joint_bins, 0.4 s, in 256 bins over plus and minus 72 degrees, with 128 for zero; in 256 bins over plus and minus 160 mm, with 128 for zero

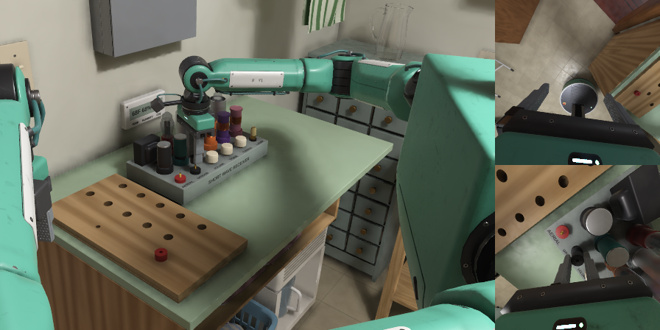R joints 51 68 -52 96 -103 92 -17, 554 -489 996, 0 0 -100, 64 -77 0, 25. L joints 91 31 -80 91 -89 101 -120, 622 135 1165, 0 0 -100, 0 -100 0, 110. Torso joints 730. Base. Camera 310 555 1572, 9 -87 -49, -99 -14 6

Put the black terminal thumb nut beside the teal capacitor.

127 128 128 128 128 127 128 0 128 128 128 128 128 128 128 255 128 128 128 128
